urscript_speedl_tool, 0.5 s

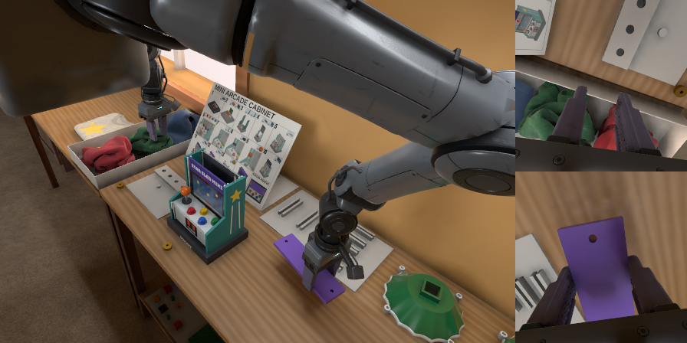R 181 637 451, 1 100 0, -84 1 -55, 59. L -308 586 966, 0 100 0, -59 0 -81, 33. Base. Camera 728, 3 60 80, 100 -6 0

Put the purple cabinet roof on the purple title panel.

speedl(in_tool([-0.021, 0.005, -0.258, 0.00, -0.01, -0.11]), a=5) # right
rq_move(123) # right
speedl(in_tool([0.000, 0.000, 0.000, 0.00, 0.00, 0.00]), a=5) # left
rq_move(164) # left
set_base([0.000, 0.000, 0.000])
